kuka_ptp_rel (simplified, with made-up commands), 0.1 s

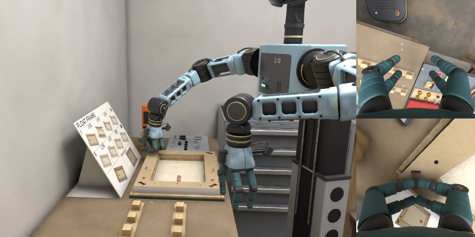R joints 72 62 -102 91 -111 61 99, 486 -376 21, 12 -13 -98, -46 87 -17, 1, tips 19 -8 109, 19 9 109, -19 6 108, -19 -6 108. L joints 64 81 -76 119 -99 82 129, 391 336 137, 0 0 -100, 0 100 0, 59, tips 18 38 131, 19 -38 131, -19 -38 131, -19 38 131. Torso joints 805. Base. Camera 715 1031 503, -24 -95 -22, -97 24 1

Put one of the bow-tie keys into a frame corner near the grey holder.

R: PTP_REL {A1 -0.51, A2 -0.43, A3 0.92, A4 -2.66, A5 4.64, A6 0.16, A7 -4.21}
R: GRIP(0.0)
L: GRIP(59.6)
